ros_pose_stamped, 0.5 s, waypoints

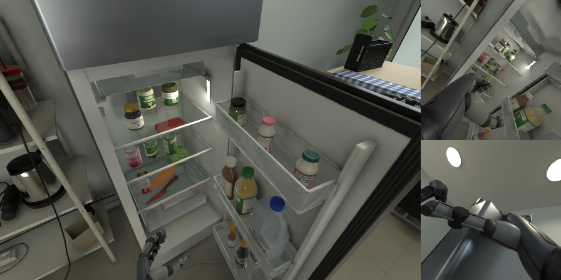R 451 -306 1119, -7 100 0, -1 0 100, 66, tips 122 1 32, 23 80 105, 4 84 111, -13 78 106, -31 102 103. L 412 103 775, 75 -64 -17, -65 -76 0, 78, tips 15 0 125, 21 -94 125, 4 -93 125, -12 -94 122, -28 -95 107. Base. Head 0 37. Camera 137 0 1349, 80 0 -60, 0 -100 0
right_pose: {position: {x: 0.4513, y: -0.3056, z: 1.1194}, orientation: {x: 0.026, y: -0.707, z: -0.707, w: 0.021}}
right_gripper: {position: 0.0662}
right_thumb: {thumb_x: 0.1221, thumb_y: 0.0012, thumb_z: 0.0317}
right_index: {index_x: 0.0231, index_y: 0.0805, index_z: 0.1050}
right_middle: {middle_x: 0.0045, middle_y: 0.0842, middle_z: 0.1111}
right_ring: {ring_x: -0.0135, ring_y: 0.0777, ring_z: 0.1059}
right_little: {little_x: -0.0314, little_y: 0.1021, little_z: 0.1033}
left_pose: {position: {x: 0.4124, y: 0.1032, z: 0.7750}, orientation: {x: 0.717, y: -0.264, z: 0.605, w: 0.224}}
left_gripper: {position: 0.0780}
left_thumb: {thumb_x: 0.0150, thumb_y: -0.0004, thumb_z: 0.1247}
left_index: {index_x: 0.0210, index_y: -0.0937, index_z: 0.1253}
left_middle: {middle_x: 0.0041, middle_y: -0.0931, middle_z: 0.1254}
left_ring: {ring_x: -0.0124, ring_y: -0.0942, ring_z: 0.1216}
left_little: {little_x: -0.0281, little_y: -0.0951, little_z: 0.1067}
base: {forward: 0.0000, left: 0.0000, turn_left: 0.000}
head: {pan: -0.001, tilt: 0.647}

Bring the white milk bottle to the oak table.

right_pose: {position: {x: 0.4515, y: -0.3056, z: 1.1178}, orientation: {x: 0.023, y: -0.705, z: -0.709, w: 0.021}}
right_gripper: {position: 0.0659}
right_thumb: {thumb_x: 0.1218, thumb_y: 0.0003, thumb_z: 0.0317}
right_index: {index_x: 0.0233, index_y: 0.0806, index_z: 0.1054}
right_middle: {middle_x: 0.0045, middle_y: 0.0843, middle_z: 0.1112}
right_ring: {ring_x: -0.0131, ring_y: 0.0775, ring_z: 0.1055}
right_little: {little_x: -0.0306, little_y: 0.1030, little_z: 0.1024}
left_pose: {position: {x: 0.4724, y: -0.0808, z: 0.7666}, orientation: {x: 0.643, y: -0.415, z: 0.540, w: 0.351}}
left_gripper: {position: 0.0781}
left_thumb: {thumb_x: 0.0151, thumb_y: -0.0002, thumb_z: 0.1247}
left_middle: {middle_x: 0.0041, middle_y: -0.0935, middle_z: 0.1253}
left_ring: {ring_x: -0.0125, ring_y: -0.0945, ring_z: 0.1216}
left_little: {little_x: -0.0281, little_y: -0.0956, little_z: 0.1064}
